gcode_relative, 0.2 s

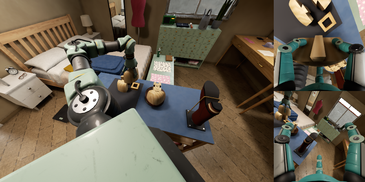R 462 -168 489, 43 90 -7, 90 -43 6, 142, tips 0 -82 147, 71 41 147, -71 41 147. L 343 575 218, 4 -6 -100, 85 53 1, 66, tips 0 47 146, 39 -26 147, -26 -14 145. Base. Head 58 49. Camera 66 68 688, 35 55 -76, 85 -53 0

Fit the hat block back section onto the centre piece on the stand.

T2 G91 G1 X25.7 Y-19.3 Z6.4 A-1.4 B1.3 C21.7 S51.2
